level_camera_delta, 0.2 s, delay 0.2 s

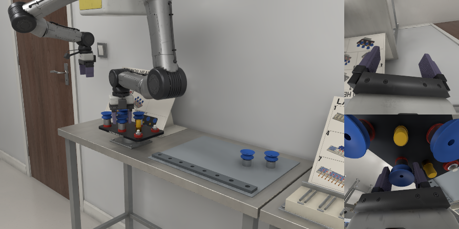R -201 386 1332, 0 100 0, 97 0 25, 50. L -437 258 1745, 0 100 0, -50 0 86, 94. Base. Camera 489, 0 26 97, 100 -1 0

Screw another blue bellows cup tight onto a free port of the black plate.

R500499501500612500490 L500500500 B500500500
